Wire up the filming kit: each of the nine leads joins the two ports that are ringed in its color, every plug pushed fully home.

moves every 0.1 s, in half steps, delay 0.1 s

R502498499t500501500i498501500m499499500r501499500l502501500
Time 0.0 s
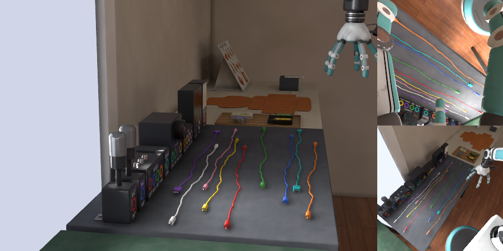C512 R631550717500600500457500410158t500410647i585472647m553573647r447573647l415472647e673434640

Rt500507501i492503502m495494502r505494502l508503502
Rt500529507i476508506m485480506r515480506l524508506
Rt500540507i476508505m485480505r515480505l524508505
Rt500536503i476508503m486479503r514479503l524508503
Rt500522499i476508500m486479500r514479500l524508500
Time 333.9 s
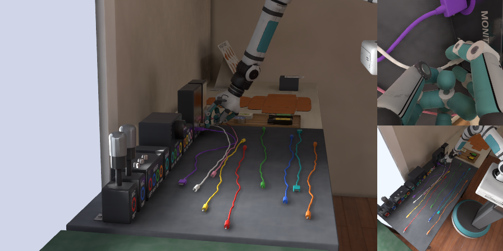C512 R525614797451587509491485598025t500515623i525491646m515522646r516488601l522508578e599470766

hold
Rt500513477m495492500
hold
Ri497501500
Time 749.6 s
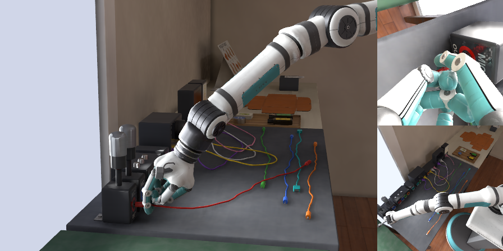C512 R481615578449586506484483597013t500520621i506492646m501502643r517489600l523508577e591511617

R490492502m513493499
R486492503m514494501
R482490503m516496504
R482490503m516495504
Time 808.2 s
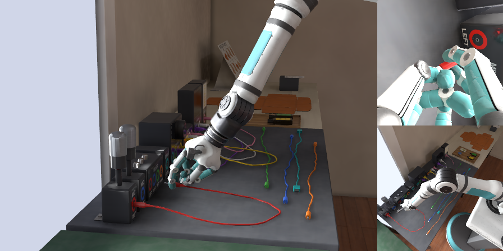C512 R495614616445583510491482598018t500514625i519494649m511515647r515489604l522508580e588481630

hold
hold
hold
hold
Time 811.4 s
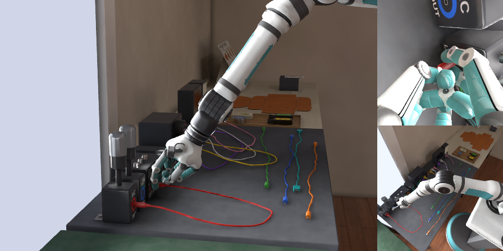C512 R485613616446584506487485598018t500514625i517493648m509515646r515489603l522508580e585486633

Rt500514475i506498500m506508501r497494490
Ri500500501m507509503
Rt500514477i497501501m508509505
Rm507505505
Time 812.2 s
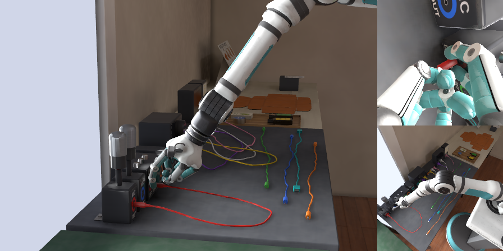C512 R485613616446584506488485598024t500514625i524491648m514522649r515489603l522508579e585486633

Rm504497498
R504498501m505500497
R508498500501500504500m506504498
R514500497501502508500m505506498
R522502496504506509500m502508500
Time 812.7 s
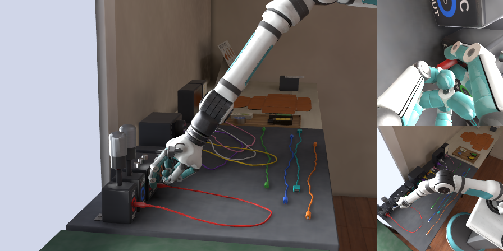C512 R485613616445583507488484598023t500514624i523491648m516519646r515488602l522508579e586485633

R523502494505506513500t500514476m498503501
R521500494505506513500i501500499m497499501
R516500497502506510500m497497501
R510498498501502506500t500513477m498497500
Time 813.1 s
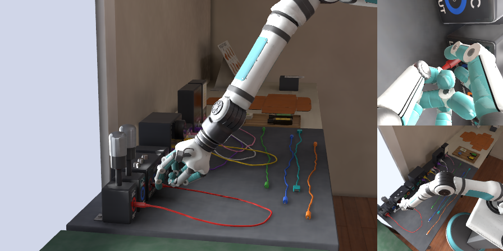C512 R489614615438578512494480598026t500515624i524491648m517524646r515488602l522508579e587484629

Rt500513478i501501499m499498500
hold
Rt500513477
Rt500513476i490503500m494491500
hold
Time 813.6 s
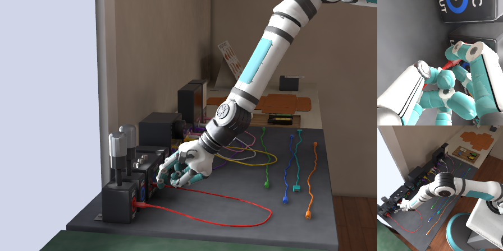C512 R490614615437576512495480598024t500514624i524492646m515521647r515488602l522508579e587484629

Ri490503500m494492500
Ri489504498m494491499
Ri490505498m495491499
Ri491506498m496490499
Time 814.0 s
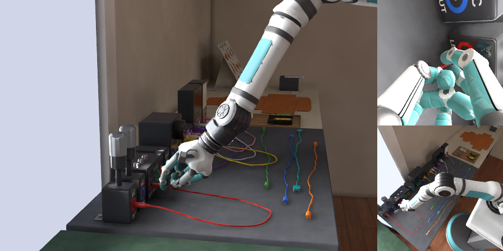C512 R490614615437576512495480598018t500514623i514494647m509514648r516488602l523508579e587484629

Ri489507496m497487497
Ri489508495m498487495
Rm499487495
Ri491508495
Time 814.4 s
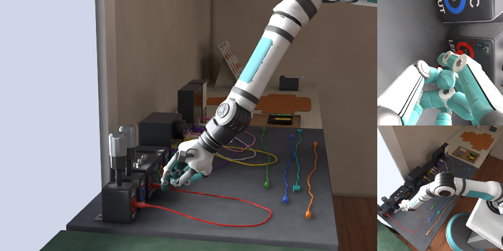C512 R490613615436576513495480598014t500515623i509495648m504511649r516488602l523508579e587484629

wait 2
R498502502
R495500505
R491500506
R489498506
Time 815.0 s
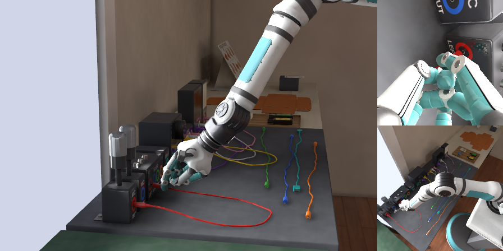C512 R489613615437576513495480598013t500515623i507494648m501509647r516488601l523508579e587484629

R487496505m503489497
R483496505i496509497
R481496506i498509498m504491498
R479498506i496510497m504490498
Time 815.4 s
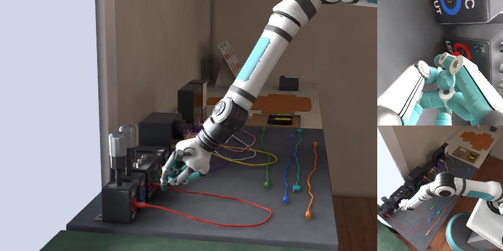C512 R488613615437577513495480598013t500515622i505492647m500508646r516488601l523508578e587485629

R476498502m504490498
R476500502
R477500506
R478502510
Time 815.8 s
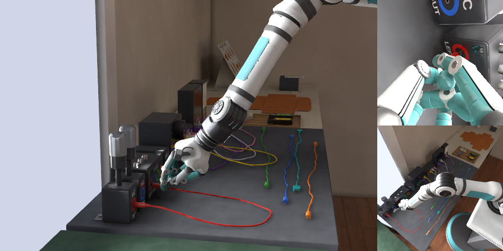C512 R488613615437577513495480598013t500515622i503491646m499508645r516488600l523508578e587485630

R477504508
R476506504
hold
R476506504
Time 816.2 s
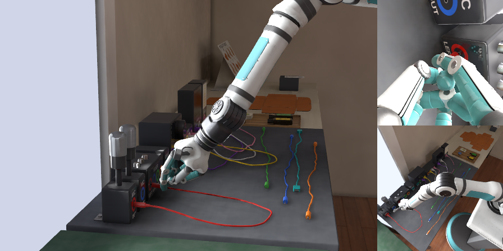C512 R487613616437577513495480598013t500515622i502491646m498508645r516488600l523508578e587486630

hold
hold
hold
hold
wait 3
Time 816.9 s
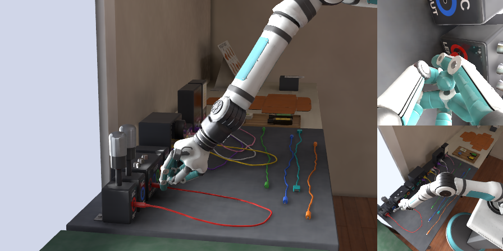C512 R487613616437577513495480598013t500515621i502491646m498508645r516488600l523508577e587486630

hold
hold
hold
R478506510
R476504513
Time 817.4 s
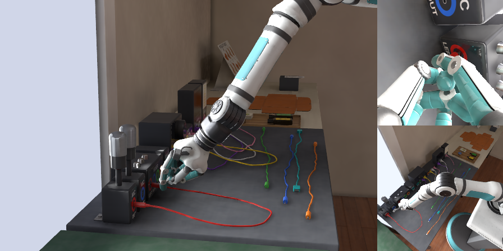C512 R487613616437577513495480598013t500515621i502491646m498508645r516488600l523508577e587486630

R473506509
R471506506
R469508506
R469508508
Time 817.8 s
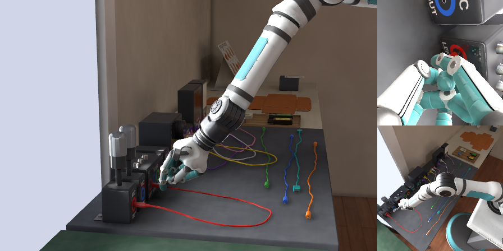C512 R487613616437577513495480598013t500515620i501490645m497507643r516487599l523508577e586487630

R469508510
R471506509t500513480
hold
R471506508
hold
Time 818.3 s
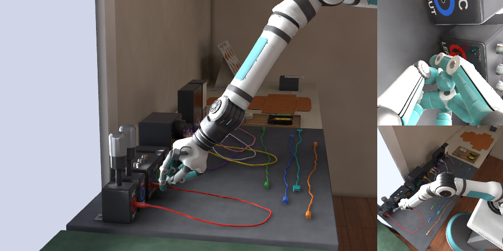C512 R487613616437577513495480598013t500516620i501489645m497507643r516487599l523508577e586487630

hold
R469504510
R466504513
R463506509
R464506505
R472504503
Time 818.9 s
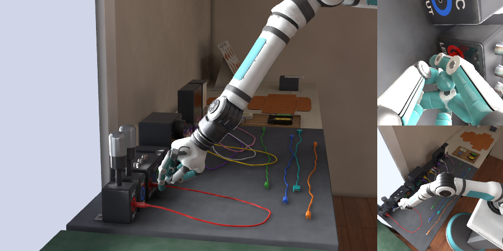C512 R484613617437577512495480598015t500516621i496490642m500510647r516487599l523508577e586489631

R485498507i502512500
R493494507i501511499
hold
R493494505
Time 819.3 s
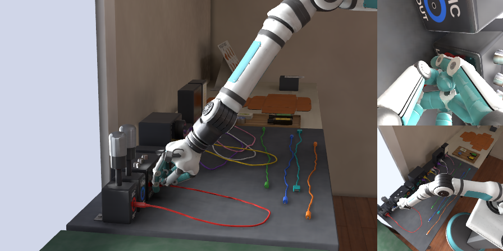C512 R482614617437577512495480598015t500516621i500492645m501510648r516488599l523508577e585489631

hold
hold
R499494504
R503496504
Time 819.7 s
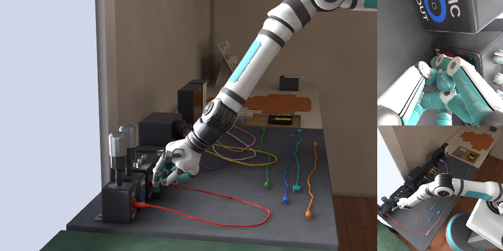C512 R482614617437577512495480598015t500516621i501491645m501510648r516488599l523508577e586489631

R505496503
hold
hold
hold
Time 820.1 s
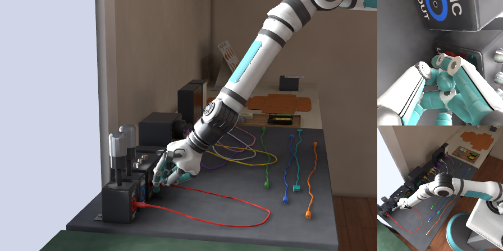C512 R482614617437577512495480598016t500516621i502492646m502510649r516488599l523508577e586489631

Ri508498501m505506501
Ri510497501m506508501
Rm506508501
Rt500512478i510498501m506508500
Ri511497501m509510502
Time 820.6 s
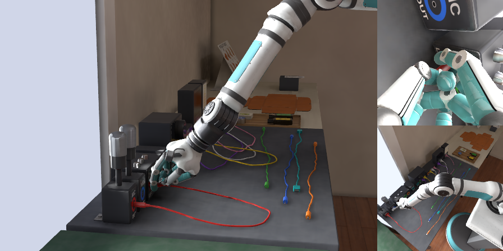C512 R482614617437577512495480598019t500516622i509489646m505515648r516488599l523508577e586489631

Ri508497501m510511504
Ri504498501m510509505
Ri503498503m506502504
Ri502499503m502496502
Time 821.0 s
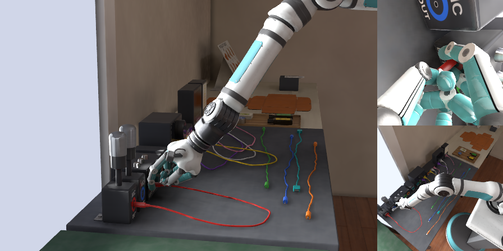C512 R483614617437577512495480598022t500517621i518486647m507519648r516487599l523508577e586489631

Ri501500503m500492501
Ri501502502m501491500
Ri502504501m502495501
Ri504505500m503499501
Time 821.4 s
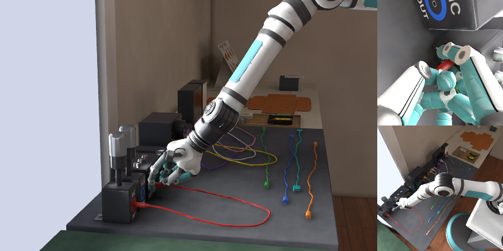C512 R483614617437576512495480598018t500516621i515485649m506513649r516487599l523508577e586489631

R504498499i506506499m504504501
R516496497i509504499m505508501
R528494495i509501499m504510500
R535494493i504497500m502509499
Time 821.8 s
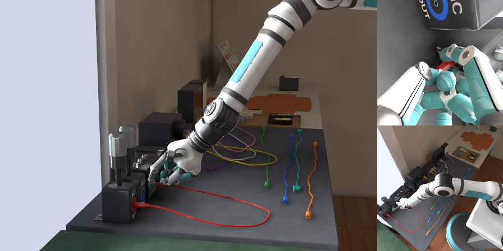C512 R484614617437576512495480598021t500517621i519491647m508516650r516487599l523508577e586488631

R531496494500498500500i499499500m501501498
R520498498i497501500m502497498
Ri498503499m502496498
Ri499503500m502498499
